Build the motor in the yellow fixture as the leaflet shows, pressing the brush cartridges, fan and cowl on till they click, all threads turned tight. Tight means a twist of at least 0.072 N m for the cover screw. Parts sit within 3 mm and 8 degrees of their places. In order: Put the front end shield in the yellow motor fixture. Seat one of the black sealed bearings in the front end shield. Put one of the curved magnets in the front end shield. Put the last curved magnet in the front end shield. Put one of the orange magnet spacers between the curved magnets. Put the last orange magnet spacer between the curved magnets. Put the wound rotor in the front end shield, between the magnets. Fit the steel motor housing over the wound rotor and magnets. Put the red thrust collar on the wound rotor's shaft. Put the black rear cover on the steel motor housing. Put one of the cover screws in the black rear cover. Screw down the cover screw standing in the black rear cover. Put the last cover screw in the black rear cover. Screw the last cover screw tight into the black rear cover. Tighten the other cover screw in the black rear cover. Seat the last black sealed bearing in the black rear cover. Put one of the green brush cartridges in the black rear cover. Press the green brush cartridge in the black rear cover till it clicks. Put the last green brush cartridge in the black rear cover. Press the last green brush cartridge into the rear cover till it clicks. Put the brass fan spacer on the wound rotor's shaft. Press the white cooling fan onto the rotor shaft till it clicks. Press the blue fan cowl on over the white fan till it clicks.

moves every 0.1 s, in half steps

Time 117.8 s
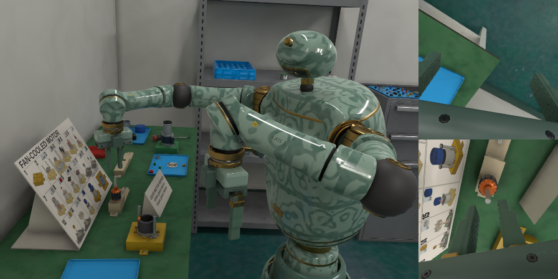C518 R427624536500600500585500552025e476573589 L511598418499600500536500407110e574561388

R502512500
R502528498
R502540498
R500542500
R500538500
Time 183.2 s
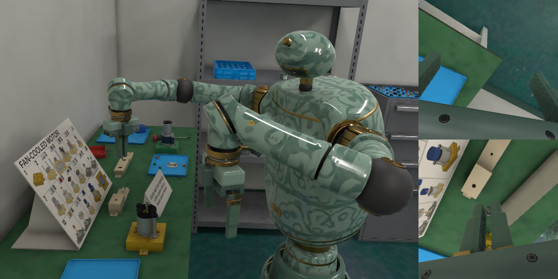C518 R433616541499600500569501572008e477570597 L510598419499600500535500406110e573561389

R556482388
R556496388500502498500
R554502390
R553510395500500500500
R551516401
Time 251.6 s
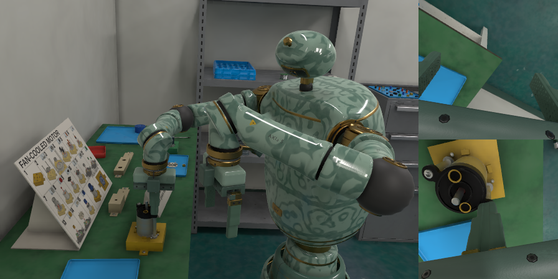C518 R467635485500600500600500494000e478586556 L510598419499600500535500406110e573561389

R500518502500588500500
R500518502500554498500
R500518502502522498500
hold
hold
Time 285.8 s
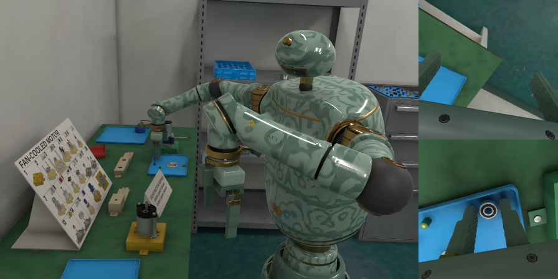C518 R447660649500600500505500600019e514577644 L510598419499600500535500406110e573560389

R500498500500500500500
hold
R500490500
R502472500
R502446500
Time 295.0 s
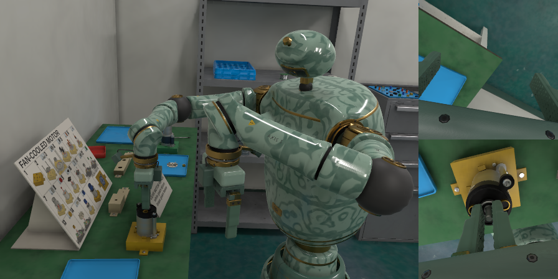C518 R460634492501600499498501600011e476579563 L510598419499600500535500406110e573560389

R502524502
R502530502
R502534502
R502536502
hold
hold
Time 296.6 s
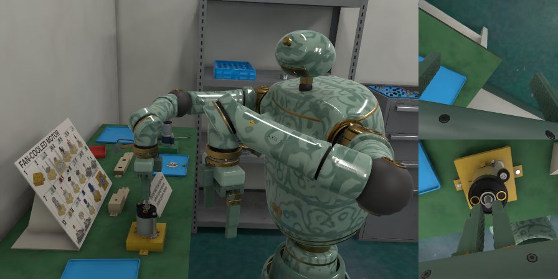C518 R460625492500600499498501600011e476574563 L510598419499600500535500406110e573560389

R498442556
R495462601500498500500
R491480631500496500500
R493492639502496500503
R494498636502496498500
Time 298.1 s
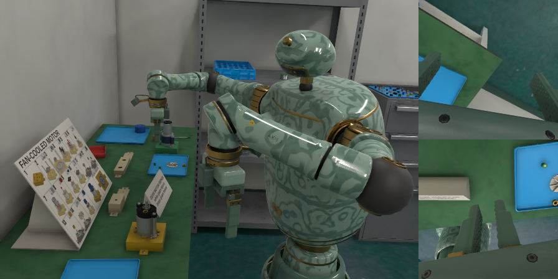C518 R455617588500600499489500599017e506569639 L510598420499600500535500406110e573560389

R494522626500496500503
R495542611
R496562597502498500500
R497582574
R497590554502498500500
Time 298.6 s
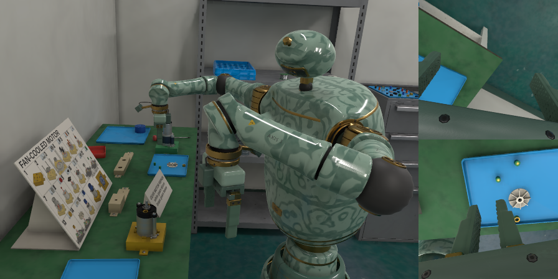C518 R453633617500600500486500599020e519573647 L510598420499600500535500406110e573560389

R499594533
R500592518
R502574508
R501552504
R502526502
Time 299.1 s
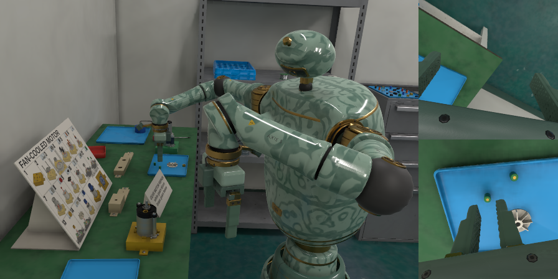C518 R453652621500600500486500599020e517575646 L510598419499600500535500406110e573560389

R502508500
hold
hold
R504512499
R506526499
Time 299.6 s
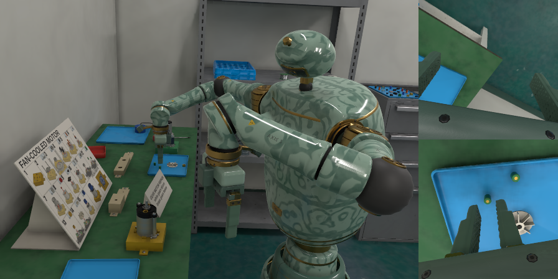C518 R454654621500600500486500599020e517575646 L510598419499600500535500406110e573560389

R506532499
R504530499
R502518500
hold
hold
R500498502500500500480
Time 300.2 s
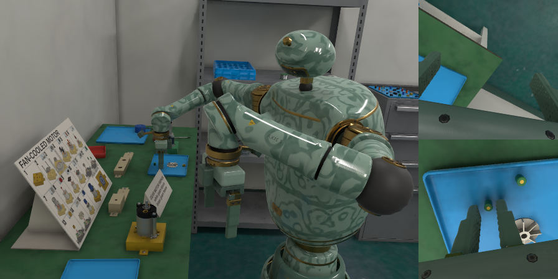C518 R454659620500600500486500599020e516576646 L510598419499600500535500406110e573560389

hold
R500500500
hold
R502496500
R500482500
R500462500
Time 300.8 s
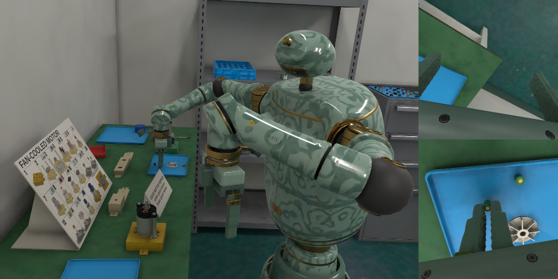C518 R454657620500600500486500599008e516576646 L510598420499600500535500406110e573560389

R502434500
R502408500
R500386500500500500500
R499378494500498500500
R502382471500494500500
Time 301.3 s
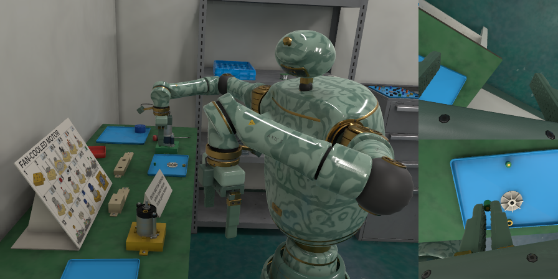C518 R454630620499600500485500599008e521573648 L510598420499600500535500406110e573560389

R504394442500488498500
R506422411500480498500
R507450388500476498500
R508474374500474500500e437486464
R509488369500472500500e433482455
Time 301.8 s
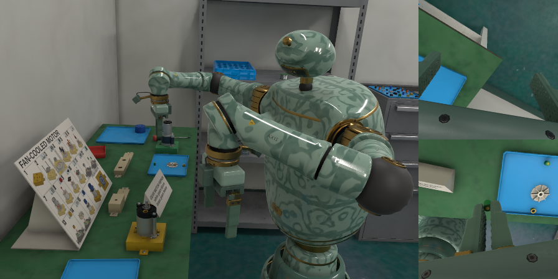C518 R456615593499600500466500594008e510570642 L510598419499600500535500406110e573560389

R507494372500472500500
R509498371500472498500
R509500369498472498500
R509500369498472500500
R509500369498472500500
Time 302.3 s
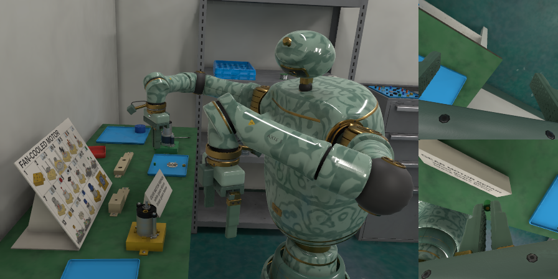C518 R457614559500600501443499582008e491567625 L510598420499600500535500406110e573560389

R509500371498472500500
R509500369498472500500
R509500369498472500500
R509502369498472500500
R508504374498474500500
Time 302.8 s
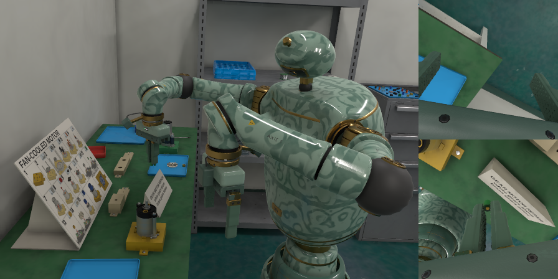C518 R459614525500600500424500565008e478566597 L510598419499600500535500406110e573560389

R507508378498474500500
R508514384498474500500
R507526396498478500500
R506538413498482500500
R503544448
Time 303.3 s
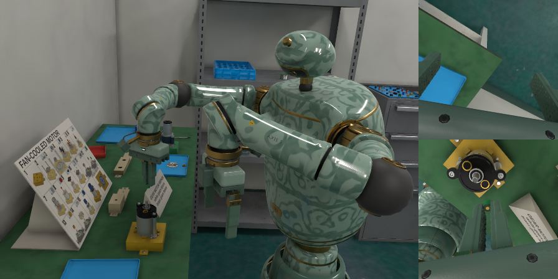C518 R461621498501600500413501549008e475568570 L510598419499600500535500406110e573560389

R502542481500496502500
R500526498
R500510502
hold
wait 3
R500500500
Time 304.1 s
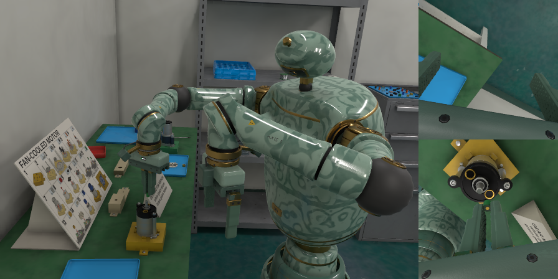C518 R461626497500600500413500549008e475571568 L510598419499600500535500406110e573561389

R498506502500500498500
R498510502
R498510502500500498500
R500510502
R500510502
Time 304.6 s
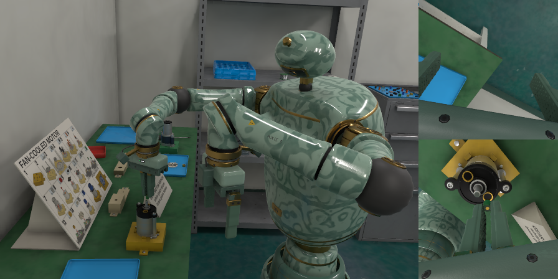C518 R460628498501600500413501549008e475572568 L510598419499600500535500406110e573561389

R500510502
R502510500
R502510500
R502510500
R500510502
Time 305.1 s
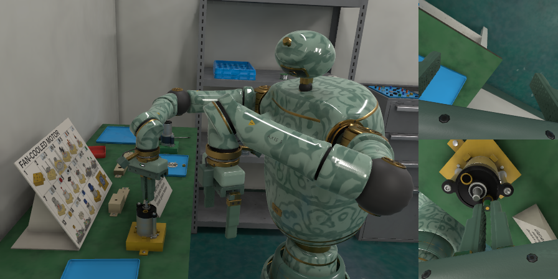C518 R460631498501600500413501549008e475574568 L510598419499600500535500406110e573561389

R500510502
R500510500
R502508500
R502506500
R500504500
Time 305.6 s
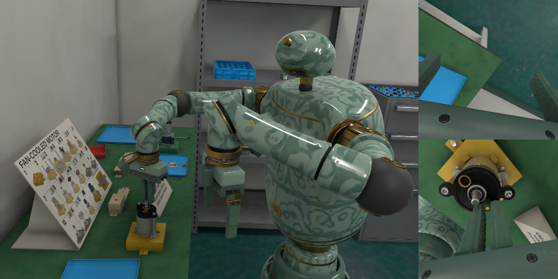C518 R460633498501600500413501549008e475575568 L510598419499600500535500406110e573560389

hold
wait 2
R500508502
R500514502
R500520502
R500522500
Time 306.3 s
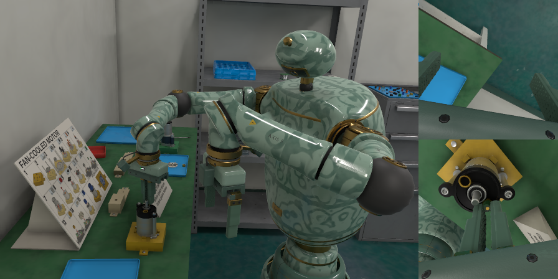C518 R460633498501600500413501549008e475576568 L510598420499600500535500406110e573560389

R500524500
R500526502
hold
hold
hold
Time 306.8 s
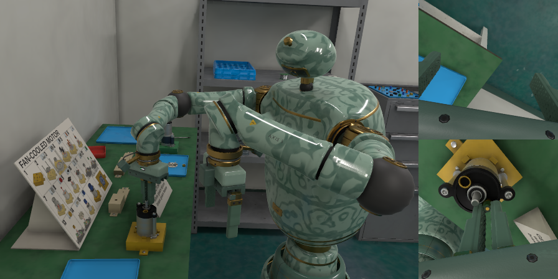C518 R460634498500600499413501549009e475576568 L510598420499600500535500406110e573561389

R502526502
hold
hold
hold
R500506500
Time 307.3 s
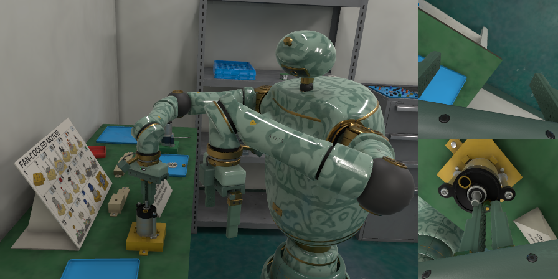C518 R460634498500600499413500549009e475576568 L510598420499600500535500406110e573561389

R500510502
R500506502
R502502502
hold
R502500500502500498510
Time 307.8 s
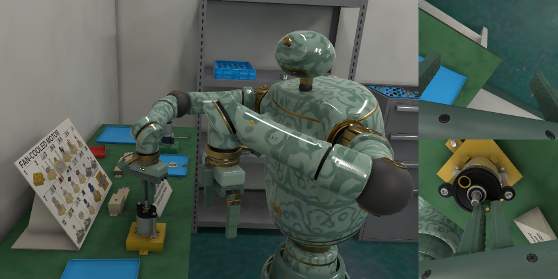C518 R460634498501600500413501549009e475576568 L510598419499600500535500406110e573561389

R500500500500500500508
R500500500500500500500
R500500502
hold
R500494502
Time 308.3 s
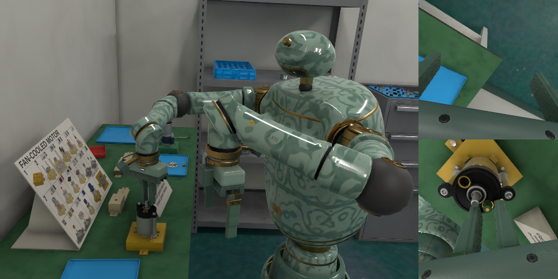C518 R460634498502600500413501549017e475576568 L510598419499600500535500406110e573560389

R500488500
R502486500
R502488500
R502492502
R500496502
